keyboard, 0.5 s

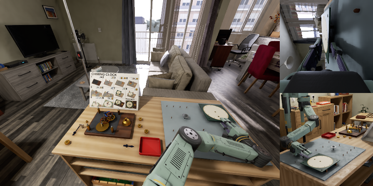R 575 563 477, 10 19 98, -2 98 -19, 28. Base. Camera 605, 0 56 83, 100 0 0

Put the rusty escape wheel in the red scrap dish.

> r1 s5
